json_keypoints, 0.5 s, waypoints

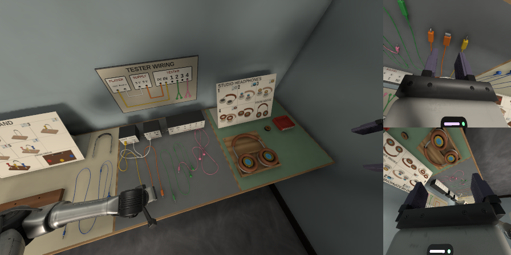R 388 -480 421, 23 16 -96, -96 20 -20, 94. L 320 197 68, 23 -4 -97, -37 92 -13, 38. Base. Head 0 54. Camera 233 0 736, 58 0 -81, 0 -100 0
{"right": {"points": [360.4, -499.8, 536.4, 442.7, -491.6, 432.5, 333.3, -469.0, 410.1]}, "left": {"points": [292.9, 201.6, 184.6, 309.6, 223.2, 64.2, 330.8, 170.0, 71.5]}, "base": [0.0, 0.0, 0.000], "head": [-0.001, 0.950]}

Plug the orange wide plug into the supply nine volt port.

{"right": {"points": [360.4, -500.0, 536.6, 442.8, -491.9, 432.7, 333.3, -469.3, 410.2]}, "left": {"points": [335.6, 190.5, 134.9, 326.4, 212.3, 14.8, 344.4, 168.1, 14.9]}, "base": [0.0, -0.1, 0.000]}
